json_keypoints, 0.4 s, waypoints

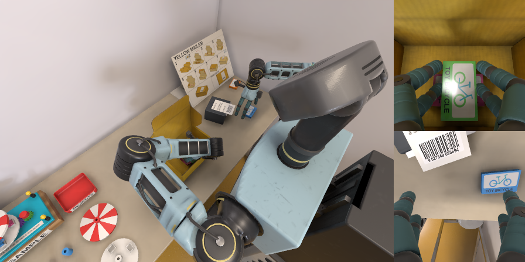R 323 -383 896, -6 2 -100, 5 -100 -2, 112, tips 19 -67 131, 19 66 131, -19 66 131, -19 -66 131. L 398 -28 827, 61 0 -79, 0 -100 0, 44, tips 18 30 131, 19 -30 131, -19 -31 131, -19 31 131. Base. Camera 80 299 1595, 38 -46 -80, -75 -67 3
{"right": {"points": [330.1, -384.6, 1016.1, 320.1, -317.0, 897.5, 326.5, -448.5, 895.1], "thumb": [19.1, -66.5, 131.3], "index": [18.6, 66.3, 131.2], "middle": [-18.6, 66.3, 131.2], "ring": [-18.6, -66.2, 131.3]}, "left": {"points": [325.0, -28.3, 921.9, 398.2, -60.3, 826.8, 398.2, 3.7, 826.8], "thumb": [18.4, 30.2, 131.1], "index": [18.6, -30.0, 130.9], "middle": [-18.6, -30.7, 131.1], "ring": [-18.6, 30.9, 131.2]}, "base": [0.0, 0.0, 0.000]}

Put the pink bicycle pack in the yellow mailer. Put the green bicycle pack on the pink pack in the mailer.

{"right": {"points": [324.3, -467.7, 993.2, 314.4, -401.0, 874.1, 333.1, -531.4, 872.4], "index": [18.6, 66.2, 131.3], "middle": [-18.6, 65.9, 131.2]}, "left": {"points": [324.6, -27.8, 918.9, 397.7, -60.2, 823.8, 397.7, 4.2, 823.7], "thumb": [18.7, 30.2, 131.2], "index": [18.6, -30.3, 130.9], "middle": [-18.6, -7.8, 125.1], "ring": [-18.6, 8.0, 125.1]}, "base": [0.2, -0.1, 0.000]}
